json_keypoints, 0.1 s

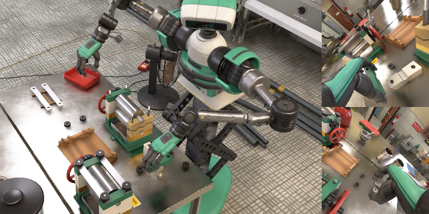R 522 -190 241, 1 -1 -100, 100 7 1, 36, tips 15 21 124, 23 72 125, 6 72 125, -10 40 66, -21 39 59. L 488 273 95, -1 -1 -100, -99 13 1, 91, tips 14 9 124, 20 -83 127, 4 -112 123, -12 -111 120, -28 -95 107. Base. Camera 1174 1072 1183, -50 -60 -62, -80 60 7
{"right": {"points": [521.3, -188.3, 361.4, 494.2, -191.5, 241.2, 550.1, -187.7, 241.6], "thumb": [14.6, 21.0, 124.2], "index": [23.4, 72.2, 125.3], "middle": [6.0, 72.1, 125.3], "ring": [-9.7, 40.5, 65.6], "little": [-21.5, 39.2, 59.4]}, "left": {"points": [489.4, 273.4, 215.3, 432.8, 280.1, 95.9, 543.3, 265.5, 94.8], "thumb": [14.0, 9.1, 123.7], "index": [20.1, -82.6, 127.3], "middle": [3.6, -112.1, 123.5], "ring": [-12.3, -110.6, 119.7], "little": [-27.8, -95.4, 106.9]}, "base": [0.0, 0.0, 0.000]}

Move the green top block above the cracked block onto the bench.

{"right": {"points": [488.4, -140.5, 361.2, 460.7, -143.5, 241.1, 516.8, -138.3, 241.2], "thumb": [14.1, 21.2, 124.2], "index": [23.4, 71.4, 125.2], "middle": [6.0, 71.2, 125.2], "ring": [-9.7, 40.4, 65.8], "little": [-21.3, 39.2, 59.5]}, "left": {"points": [494.1, 295.6, 170.8, 445.1, 301.4, 51.2, 541.2, 288.8, 50.4], "thumb": [11.0, -16.9, 126.8], "index": [20.1, -82.4, 127.3], "middle": [4.5, -88.9, 125.9], "ring": [-11.2, -102.7, 121.8]}, "base": [0.1, -0.1, 0.000]}
